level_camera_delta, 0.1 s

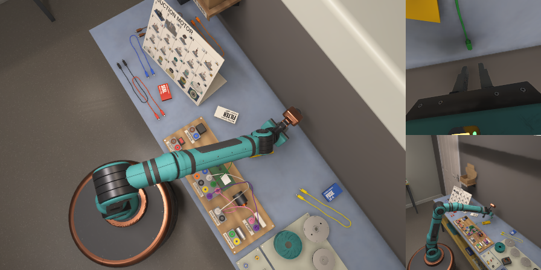R 343 1197 321, 57 68 46, -62 0 78, 24. Base. Camera 1268, -1 97 23, 100 1 0

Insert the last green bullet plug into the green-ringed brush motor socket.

R500506500500501500500
